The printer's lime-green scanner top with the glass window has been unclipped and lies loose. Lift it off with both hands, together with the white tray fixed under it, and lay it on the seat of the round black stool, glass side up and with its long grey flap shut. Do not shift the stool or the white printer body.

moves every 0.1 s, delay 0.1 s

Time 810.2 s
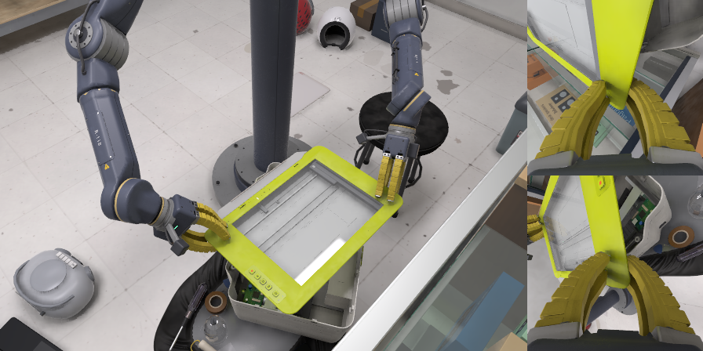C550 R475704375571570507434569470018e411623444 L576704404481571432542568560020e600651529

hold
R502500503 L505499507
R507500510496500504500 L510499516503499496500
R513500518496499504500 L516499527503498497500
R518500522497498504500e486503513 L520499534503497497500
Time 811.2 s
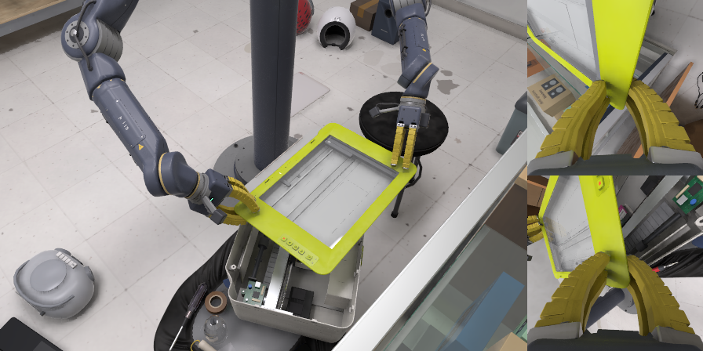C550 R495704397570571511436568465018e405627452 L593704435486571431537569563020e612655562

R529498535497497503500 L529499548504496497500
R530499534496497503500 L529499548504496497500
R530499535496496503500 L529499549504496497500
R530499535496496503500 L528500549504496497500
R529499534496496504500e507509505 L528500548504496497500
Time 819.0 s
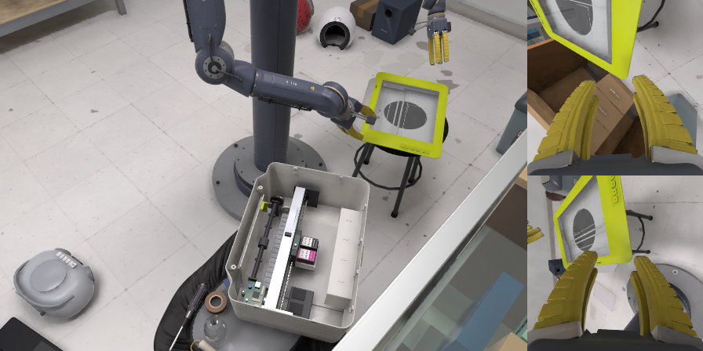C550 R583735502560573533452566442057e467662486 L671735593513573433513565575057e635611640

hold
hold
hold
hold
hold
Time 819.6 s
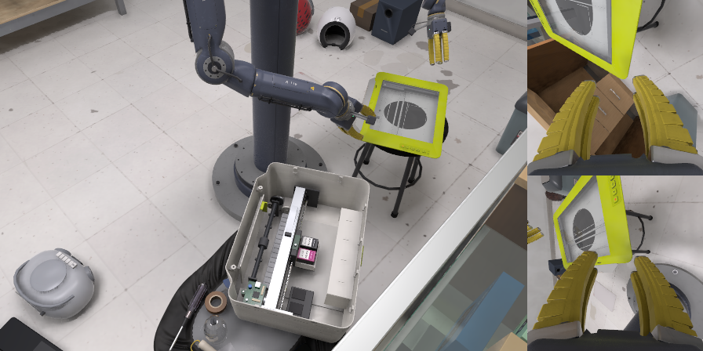C550 R583735502560573533452566442057e467662486 L671735593513573433513565575057e635611640

done
